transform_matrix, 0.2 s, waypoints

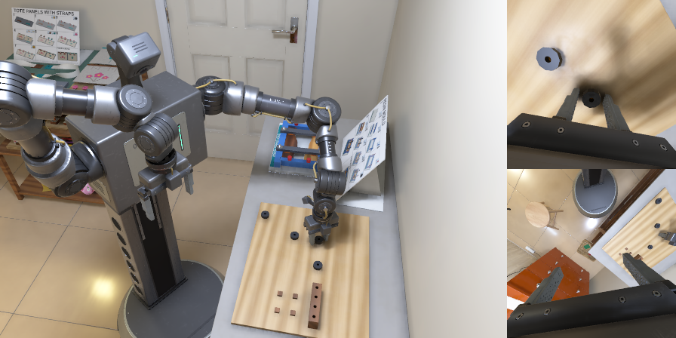R 364 -130 495, 0 0 -100, 0 100 0, 110. L 498 351 30, 0 0 -100, 42 91 0, 44. Base. Camera 1041 -512 1282, -52 52 -67, 71 70 -1
right matrix: -1.000 0.000 0.000 0.364 0.000 1.000 0.001 -0.130 0.000 0.001 -1.000 0.495; gripper: 0.110
left matrix: -0.905 0.425 -0.001 0.498 0.425 0.905 0.003 0.351 0.002 0.002 -1.000 0.030; gripper: 0.044
base: 0.000 0.000 0.000

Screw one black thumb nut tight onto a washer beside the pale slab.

right matrix: -1.000 0.000 0.000 0.364 0.000 1.000 0.001 -0.130 0.000 0.001 -1.000 0.494
left matrix: -0.905 0.425 0.000 0.498 0.425 0.905 0.003 0.351 0.001 0.002 -1.000 0.030; gripper: 0.020
